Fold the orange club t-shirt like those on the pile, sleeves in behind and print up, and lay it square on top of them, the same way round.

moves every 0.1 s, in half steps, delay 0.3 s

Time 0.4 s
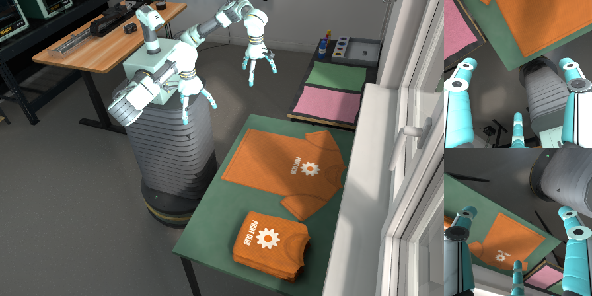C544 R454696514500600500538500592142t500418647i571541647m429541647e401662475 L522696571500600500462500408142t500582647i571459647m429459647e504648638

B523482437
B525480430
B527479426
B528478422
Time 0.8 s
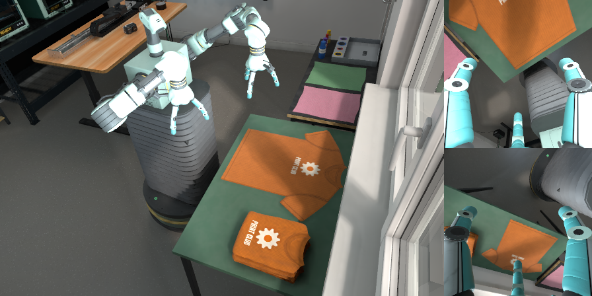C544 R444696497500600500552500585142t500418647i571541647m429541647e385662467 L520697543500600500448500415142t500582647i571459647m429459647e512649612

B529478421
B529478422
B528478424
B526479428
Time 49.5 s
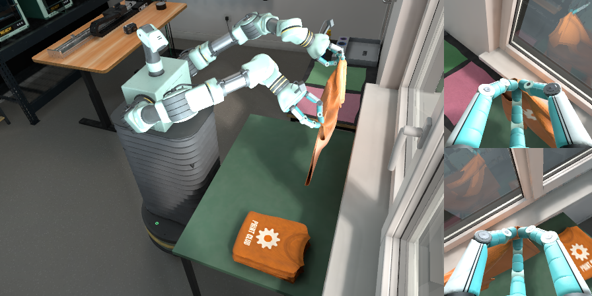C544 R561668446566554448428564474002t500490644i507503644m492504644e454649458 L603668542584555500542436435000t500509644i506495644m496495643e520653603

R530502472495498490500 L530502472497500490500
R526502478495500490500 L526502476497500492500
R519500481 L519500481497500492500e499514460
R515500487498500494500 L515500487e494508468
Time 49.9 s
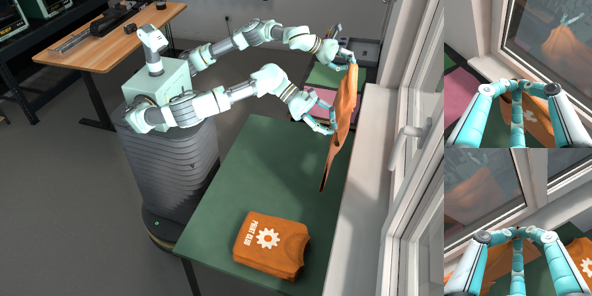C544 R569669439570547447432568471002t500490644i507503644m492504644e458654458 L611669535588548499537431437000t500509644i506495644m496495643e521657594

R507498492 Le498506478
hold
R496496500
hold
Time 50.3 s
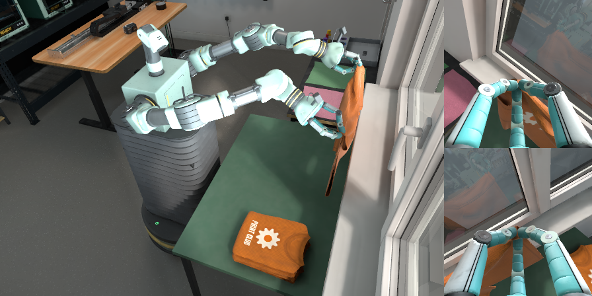C544 R573670435572543446435570470002t500490644i507503644m492504644e461658459 L615670531589545498534429438000t500509644i506495644m496495643e521659588

hold
hold
hold
R498498504 L498496506
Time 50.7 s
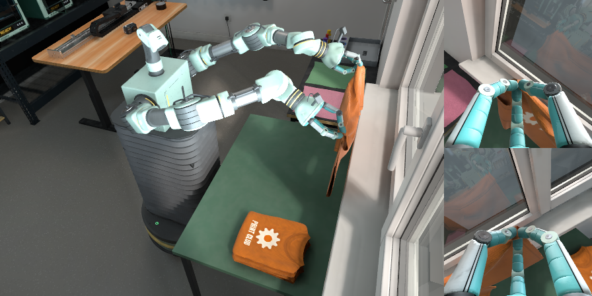C544 R573670435573543446436571470002t500490644i507503644m492504644e461658458 L615670531590544498534429438000t500509644i506495644m496495643e521659588

R498498506
hold
R496496504
hold
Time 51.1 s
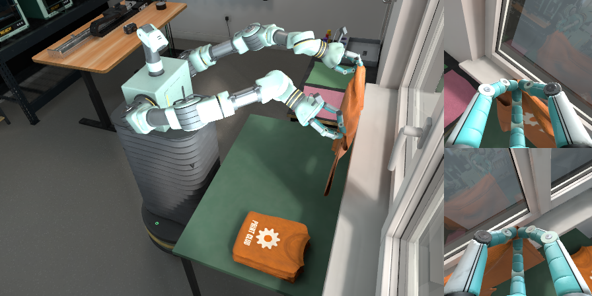C544 R573670435573543446436571470002t500490644i507503644m492504644e461658459 L615670531590544498534429438000t500509644i506495644m496495643e521659588

hold
hold
hold
hold
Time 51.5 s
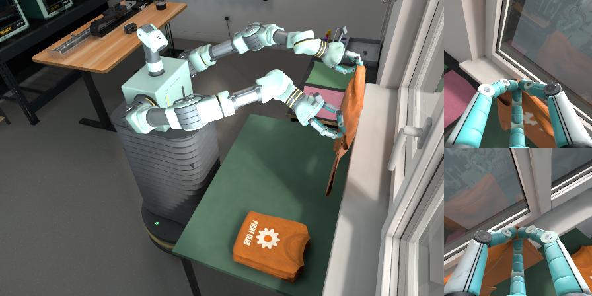C544 R573670435572543446436571470002t500490644i507503644m492504644e461658459 L616670532590544498534429438000t500509644i506495644m496495643e521659588

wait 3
R492502503 L492502503
R488506505500500502500 L488506505
R481512507 L483512509500500502500
R479516509502500504500 L479516511502500502500
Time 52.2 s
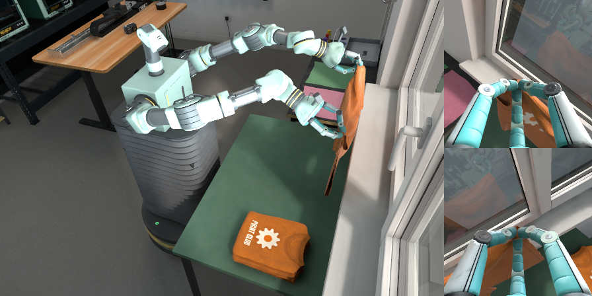C544 R573670435573543446436571470002t500490644i507503644m492504644e461658459 L616670532590544498534429438000t500509644i506495644m496495643e521659588

R475522512502500504500 L473522512502500504500
R471524512502500504500 L469526514502500504500
R465530516502500506500 L465530516502500506500
R461534517504500506500 L463534517504500506500
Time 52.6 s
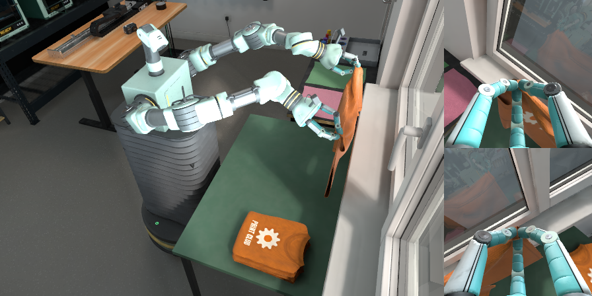C544 R571672436572544446435570470002t500490644i507503644m492504644e459658456 L613672532589545498535429438000t500509644i506495644m496495643e521658591

R457540519503500508500 L457540519503500508500
R455542519503500508500 L454542521503500508500
R452544521503500510500 L450544521503500510500
R450544523505500510500 L450544523505500510500
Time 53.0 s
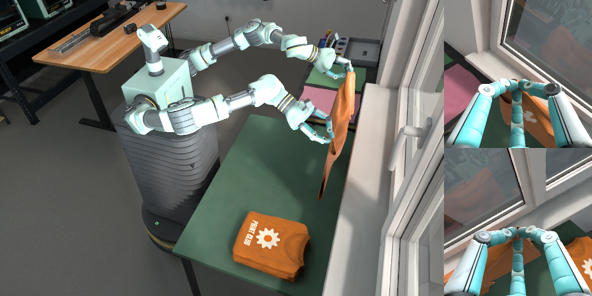C544 R566678439570547447433568471002t500490644i507503644m492504644e456657453 L608678535588548499537431437000t500509644i506495644m496495643e522658598

R450546523505500510500 L450546523505500512500
R450544521505500510500 L450546523505500510500
R450544521505500510500 L450546521503500510500
R450544521505500510500 L450546521503500510500
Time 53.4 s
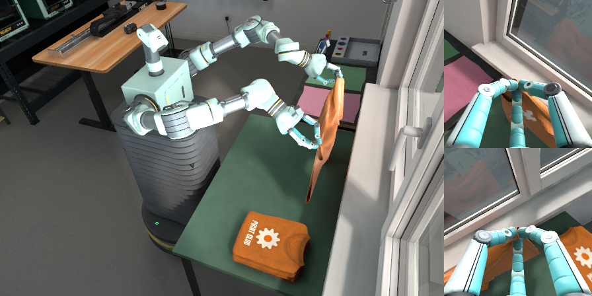C544 R558686442568552448429565473002t500490644i507503644m492504644e451657448 L600686538585553500540435435000t500509644i506495644m496495643e523657604

R450546521505500510500 L452544521505500512500
R450546521505500512500 L452544523505500512500
R452546521505500512500 L452544521505500512500
R452544523505500512500 L450546523505500510500
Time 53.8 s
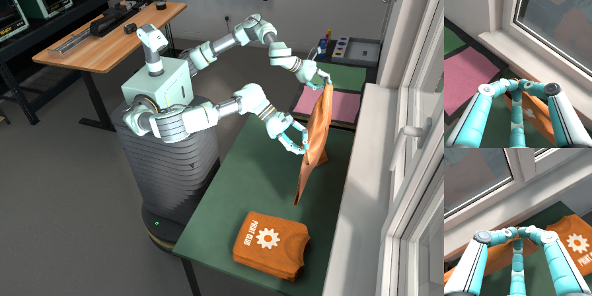C544 R548696446564558450425561475002t500490644i507503644m492504644e446658444 L590696543581559502545440434000t500509644i506495644m496495643e523658610

R452544523503500510500i479489485 L450546523505500510500
R450546521503502510500 L450546523505500510500
R450546521505502510500 L452544521505498512500
R450546521505500512500 L452544521505498512500
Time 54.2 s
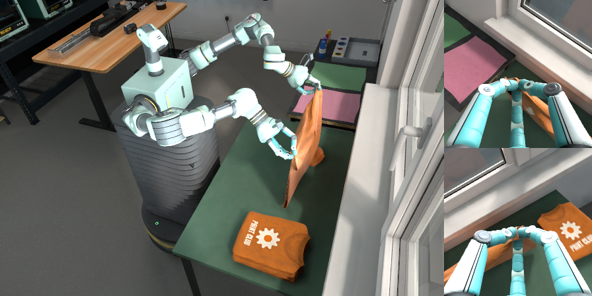C544 R540704450560564452421556476002t500490644i507503644m492504644e445659442 L582704546577563503548445432000t500509644i506495644m496495643e523658613

R450544523505500512500 L452544521505500512500
R450544521505500512500 L450546523503500512500
R452544523505500512500 L450546523503500512500
R452546521505500512500 L452546523505500512500
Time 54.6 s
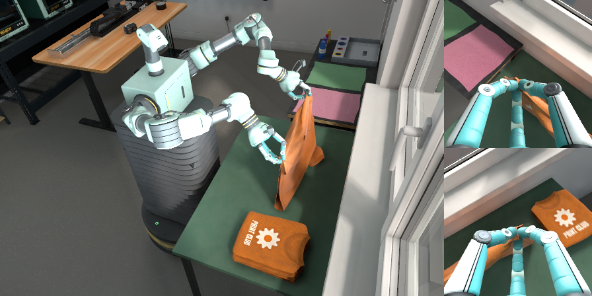C544 R532713453556569453417552478002t500490644i507503644m492504644e443660440 L574713550573568506552451430000t500509644i506495644m496495643e523660615

R452548521505500510500 L452546521505500510500
R452548521505500510500 L452546521505500510500
R452546521505500510500 L452548521505500510500
R452546521505500510500 L452548521505500510500
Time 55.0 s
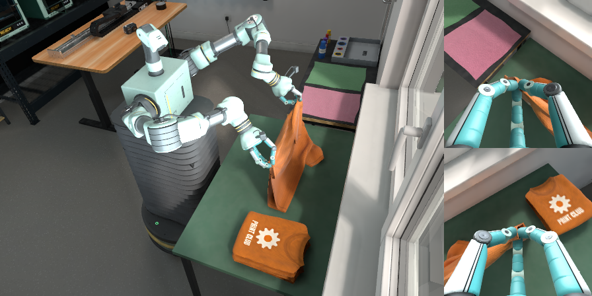C544 R523721457550574455414546479002t500490644i507503644m492504644e442662438 L565721554568573507555456429000t500509644i506495644m496495643e524662618

R454548521505500510500 L455548519503500510500
R455548519503500510500 L455546519503500510500
R455548519503500512500 L454548521505500512500
R455548519505500512500 L454548521505500512500
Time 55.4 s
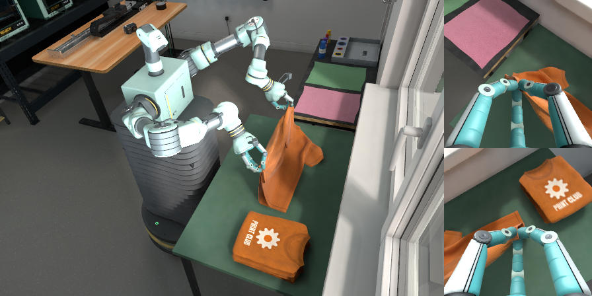C544 R515730461546578458411541481002t500490644i507503644m492504644e441665437 L557731557563577510558462428000t500509644i506495644m496495643e525665619

R455550519505500510500 L456550521505498510500
R455550519505500510500 L456550521503500510500
R455552519503500510500 L457550519503500510500
R457550519503500510500 L457550519503500510500
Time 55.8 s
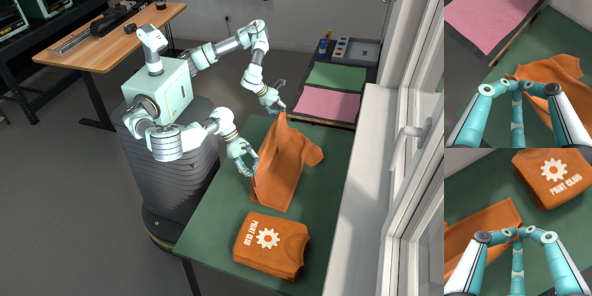C544 R507740464540583460408535482002t500490644i507503644m492504644e442669436 L549740561557581512560468427000t500509644i506495644m496495643e527669619

R457550519503500510500 L457550519505500510500
R455548519505500510500 L454550521505500508500
R455550519505500508500e508528499 L454550521503500508500
R455548517503500508500 L454548521503500508500
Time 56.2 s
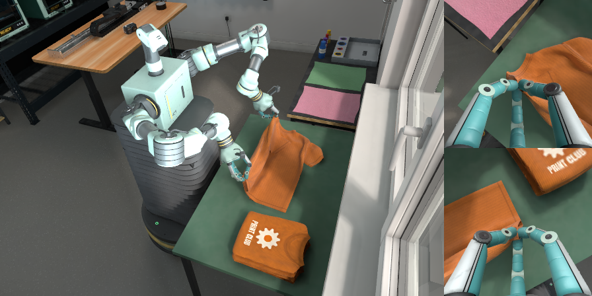C544 R499750468535586462406530483002t500490644i507503644m492504644e443674435 L541749564552584514562474426000t500509644i506495644m496495643e528674619

R457546517503500508500 L459546519503500508500
R461540517503500508500 L463542519503500508500
R465536516504500506500 L465538518503500508500
R469532514502500504500 L469532516
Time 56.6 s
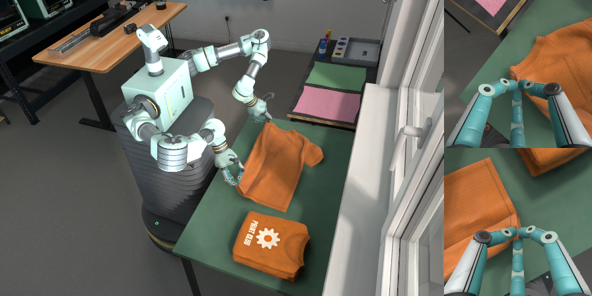C544 R491759471530589465405525483002t500490644i507503644m492504644e445678434 L533759568548586516563479425000t500509644i506495644m496495643e530680618

R471528510502500504500 L473526512502500504500
R475522508502500504500 L477522510502500504500
R479516507 L481516509
R485512507 L485512507
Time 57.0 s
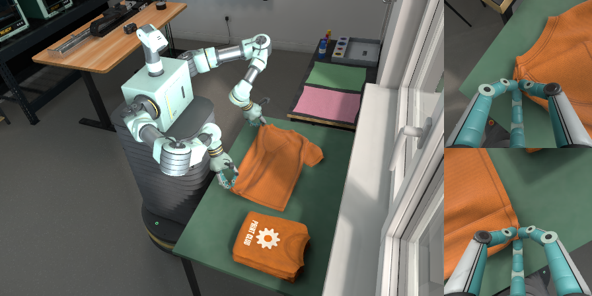C544 R484767474526591466404521484002t500490644i507503644m492504644e447684434 L526767571543588518564484425000t500509644i506495644m496495643e531687617

R492506505
hold
hold
hold
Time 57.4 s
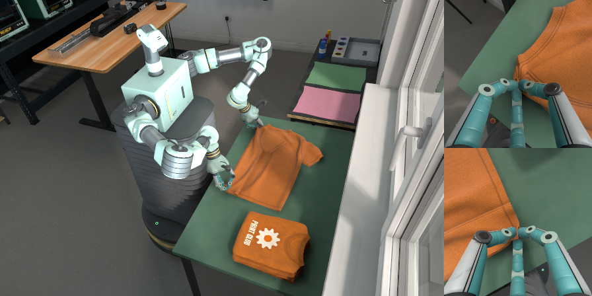C544 R481770475524591467403520484002t500490644i507503644m492504644e447686434 L523770573542589519564485425000t500509644i506495644m496495643e531689616

R498498500
hold
R498498498 L500498500
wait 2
L498498500
hold
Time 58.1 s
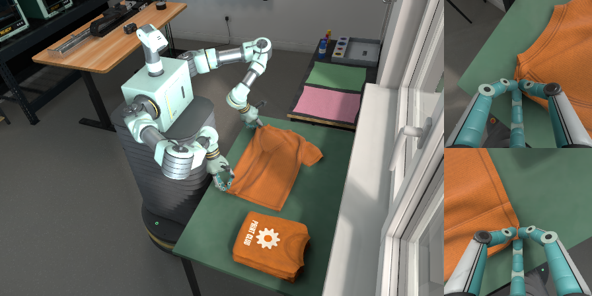C544 R480771475524591467403520484002t500490644i507503644m492504644e447687434 L523771573542589519564485425000t500509644i506495644m496495643e531689616

hold
Rt500513492i483491487m518490487 Lt500487492i483511487m515511488
R496496502t500500498i497499496m504498496 L496496502t500500498i497503496m501503497
R496494502t500485502i513508502m488508502 L494494502t500515501i514493501m484493502
R496492502t500481503i519512504m482511503 L494492502t500520503i520489503m478489504
R496492502t500482502i520513504m481512503 L496492502t500519503i520489504m479489504
R496490504t500492501i511507502m489506502 L496490502t500509501i511494502m489494502
R496488504m496502500 L496488504
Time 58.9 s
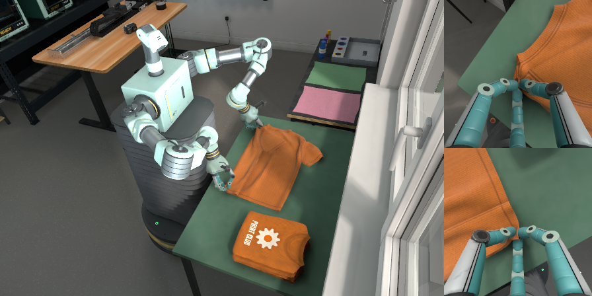C544 R480771475524591467403520484007t500486644i509504643m490505643e447687434 L523771573542589519564486425005t500513644i508495643m493495643e531689616

R496484504 L494486504
R496482502 L496482502
R496480502 L496480502
R494478502 L496478502
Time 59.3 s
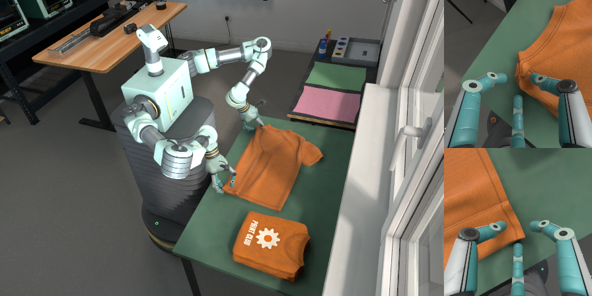C544 R480769475524591467403520484046t500469647i527515647m473515647e447686434 L522769573542589519564486425045t500531647i526485647m474485646e531688616

R496476502 L496476502
R496470502 L496470502
R498462500 L498462502
R500456500 L502456500
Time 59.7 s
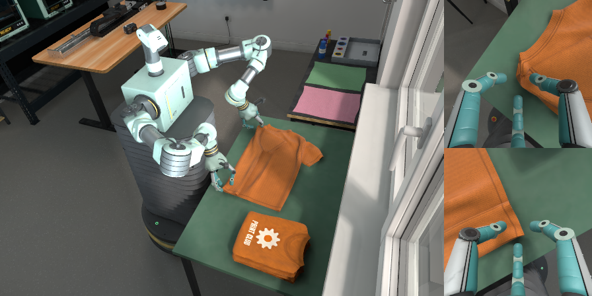C544 R479766475524591467403520484045t500469647i527516647m473515646e446684434 L522766573542589519564485425045t500531646i527485647m474485647e531686617

R506452496 L506454496
R513454493 L512454495
R519456487 L519456493
R523460484 L527458490
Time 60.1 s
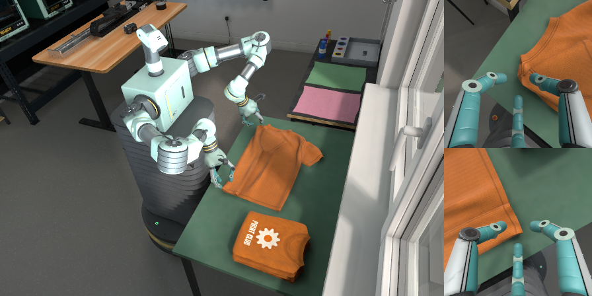C544 R479760475524591467403520484045t500469647i527516647m473515646e444679434 L522760573542589519564485425045t500531646i527485647m474485647e530681618

R527462482 L531460488
R529464482 L533464488
R529466482 L533468488
R525474484 L527474490
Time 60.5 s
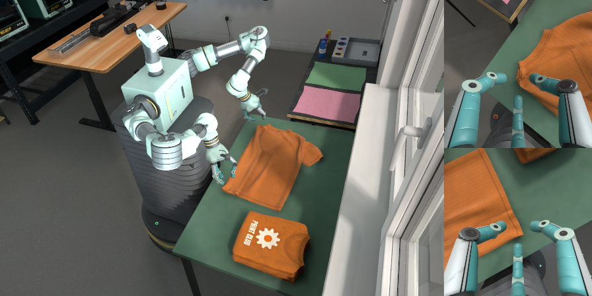C544 R483752473524591467403520484045t500469647i527516647m473515646e440673433 L526752572542589519564486425045t500531646i527485647m474485647e528675621

R519480487500500500500 L519480493
L510488497
hold
L500496500
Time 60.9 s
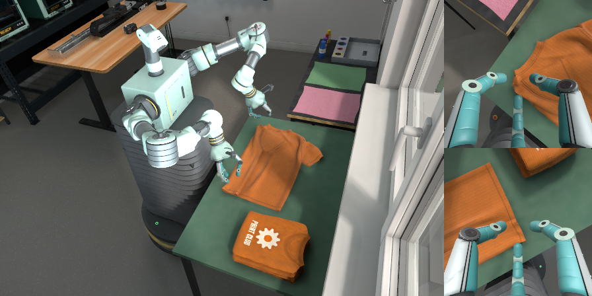C544 R487747470524591467403520484045t500469647i527516647m473515646e438671433 L531747570542589519564486425045t500531646i527485647m474485647e527672622

hold
hold
R502496498t500503499i497498499m502499499 L502498496502504500500t500502500i502499500m498499500
R508496497500500502500t500507498i493496498m507496498 L509496491502508500500
R515494493502502504500t500502500i498499500m501499500 L515494483504516500500m498499500
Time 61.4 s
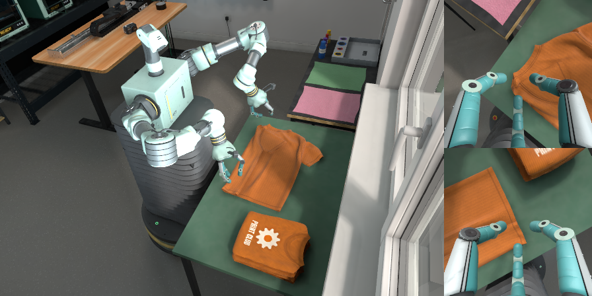C544 R489746469524591467403520484045t500469647i527516647m473515646e438670433 L533746569542589519564486425045t500531646i527485647m474485647e527671622

R521494491502502504500t500499501i501501501 L522492479504520500500
R525494488502502506500t500497501 L528492474506526500500
R529494486502502506500m499501501 L534490466508532501500
R535492484502504506500i501500500e517494511 L539490461510538501500
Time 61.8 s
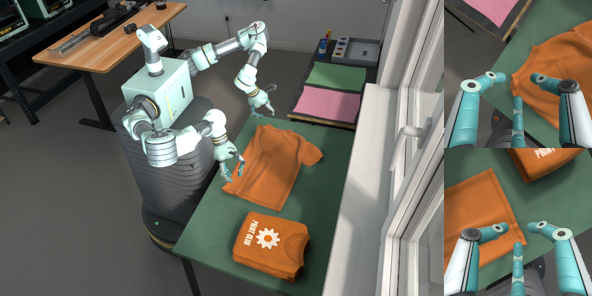C544 R490746468523592467403519484036t500474646i522513646m477513645e438670433 L534746567543589518561487422049t500533646i528484647m472484647e527671621

R537492481501504508500 L543490455510542501500
R539494481501504508500 L547490453510544501500
R541496481501504508500 L549492453510546501500
R539496481501504508500 L547492453510546501500
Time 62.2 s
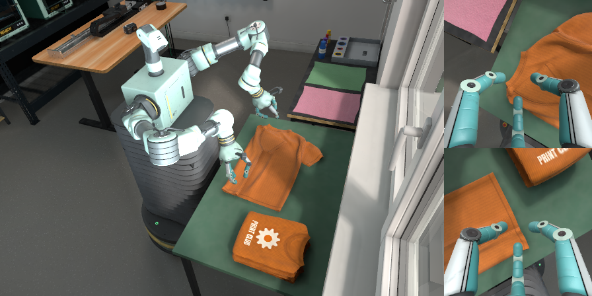C544 R496745466519593468402515486042t500471647i525515647m475514647e440670434 L540744561545588514545491411050t500533646i529484647m472483647e527669618

R539498481501502508500 L547494455510546501500
R537500481501502508500 L545498455510546499500
R537502481501504508500 L545500455512546499500
R535504482501504508500 L545504455512546501500
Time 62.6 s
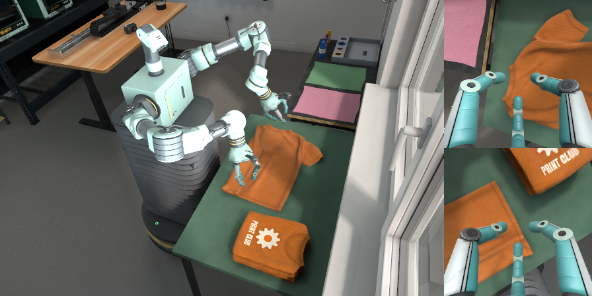C544 R503745462513594469401510489042t500471647i525514647m475514647e444669436 L549743552547588507519498402050t500533646i529484647m472483647e527669615

R535506482501504508500 L545506455510544501500
R533510482501504508500 L545512455508542501500
R533512482501504508500 L543514455508538499500
R531516484501502508500 L543518457508536501500
